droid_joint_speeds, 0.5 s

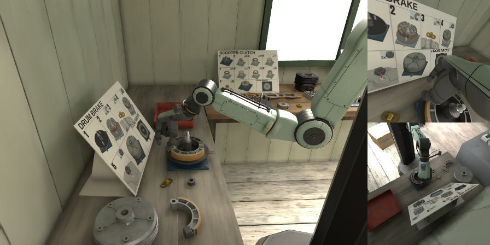R joints 32 11 100 -8 -72 38, 583 -313 96, 25 13 -96, 43 -90 -1, 18, tips 19 31 149, 20 82 150, 8 53 86, -13 48 79. Torso joints 684. Camera 729 441 575, -25 -85 -45, -96 29 0

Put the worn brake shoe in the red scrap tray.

[0.71, -0.19, -0.04, 1.06, 0.49, -0.42, 0.85, 0.000, 0.000, 0.000, 0.000, 0.000, 0.000, 0.000, 0.000, 0.003, 0.000, 0.000, 0.000, 0.000]
